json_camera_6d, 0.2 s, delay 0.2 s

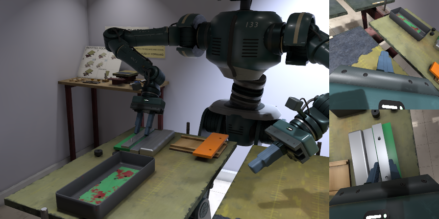R -78 76 1085, -20 94 -27, -93 -10 35, 27. L 198 123 687, -81 59 -4, -24 -26 94, 0. Base. Camera 1271, 1 -96 -26
{"right": {"position": [-0.078, 0.076, 1.085], "rotation": [-0.299, -0.319, -0.899, -0.932, -0.104, 0.347], "gripper": 0.027}, "left": {"position": [0.198, 0.123, 0.687], "rotation": [-0.541, -0.764, -0.351, -0.236, -0.262, 0.936], "gripper": 0.000}, "base": [0.000, 0.000, 0.000]}

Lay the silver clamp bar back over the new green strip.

{"right": {"position": [-0.077, 0.077, 1.086], "rotation": [-0.302, -0.314, -0.900, -0.932, -0.101, 0.348], "gripper": 0.042}, "left": {"position": [0.198, 0.123, 0.687], "rotation": [-0.541, -0.764, -0.351, -0.236, -0.262, 0.936], "gripper": 0.000}, "base": [0.000, 0.000, 0.000]}
